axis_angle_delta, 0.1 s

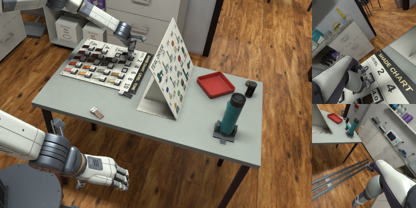R 418 -451 1087, 0 0 -100, 100 0 0, 96, tips 15 -12 123, 21 106 124, 4 106 125, -13 107 122, -28 104 102. L 698 409 849, 0 0 -100, -52 -85 0, 12, tips 16 -29 124, 16 -66 125, 6 -45 63, -10 -43 56, -22 -42 51. Base. Camera 388 -856 1827, 25 64 -72, 96 -27 9

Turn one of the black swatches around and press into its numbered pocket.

right position: 0.0 0.0 0.0
left position: 0.1 0.1 -0.3; rotation: 0.49 -0.46 0.74 0.4; gripper: 0.0; thumb: 0.1 -1.2 -0.3; index: 0.1 1.1 -0.3; middle: 0.0 0.0 0.0; ring: 0.0 0.1 0.0; little: 0.1 0.1 0.1
base: 0.0 0.0 0.0
